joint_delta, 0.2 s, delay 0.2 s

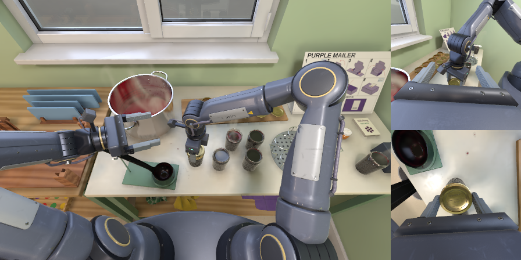R joints -2 56 36 103 121 -58 -2, 411 -1 97, 0 0 -100, 97 -25 0, 73. L joints 40 13 15 131 70 67 33, 371 130 305, 36 -92 -15, -93 -36 0, 96. Torso joints 572. Base. Head 0 54. Camera 43 0 756, 58 0 -81, 0 -100 0

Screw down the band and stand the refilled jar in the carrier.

R449481420499554554908490 L500499500499500500502500 B500500500 E501500
